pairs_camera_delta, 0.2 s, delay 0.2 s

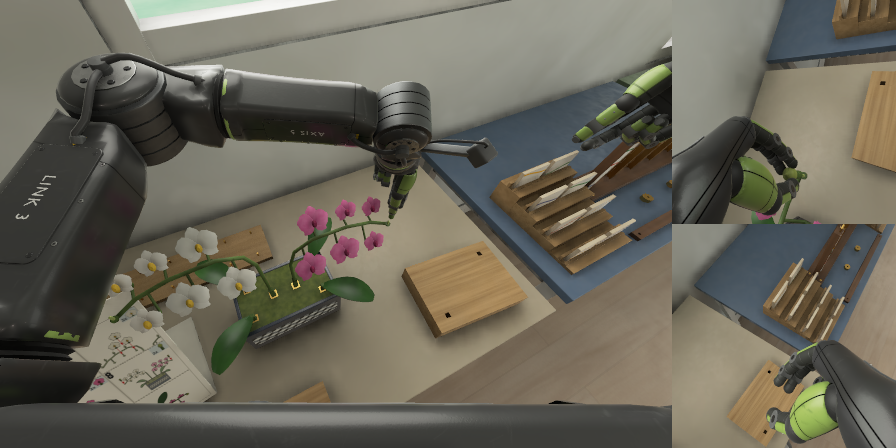R 365 -128 396, -55 50 67, 75 -7 66, 25, tips 15 27 124, 23 67 125, 6 67 125, -10 40 66, -21 39 60. L 112 -38 520, -7 74 67, -34 62 -71, 9, tips 15 -34 124, 24 -58 126, 7 -59 125, -10 -42 56, -22 -42 51. Base. Head 0 54. Camera 684, 0 -58 -81

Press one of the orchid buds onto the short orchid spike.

R: position x=+0 y=+0 z=+0 rotation rx=-0.1 ry=+0.0 rz=+0.0 grip=+1 thumb thumb_x=+0 thumb_y=+0 thumb_z=-1 index index_x=+0 index_y=+0 index_z=+0 middle middle_x=+0 middle_y=-1 middle_z=+0 ring ring_x=+0 ring_y=+0 ring_z=+0 little little_x=+0 little_y=+0 little_z=-1 | L: position x=-2 y=+2 z=+3 rotation rx=-0.6 ry=+0.0 rz=+0.0 grip=-9 thumb thumb_x=+1 thumb_y=-7 thumb_z=-2 index index_x=-1 index_y=+5 index_z=-1 middle middle_x=+0 middle_y=+3 middle_z=-1 ring ring_x=+0 ring_y=+0 ring_z=+0 little little_x=+0 little_y=+0 little_z=+0 | base forward=+0 left=+0 turn_left=+0.0
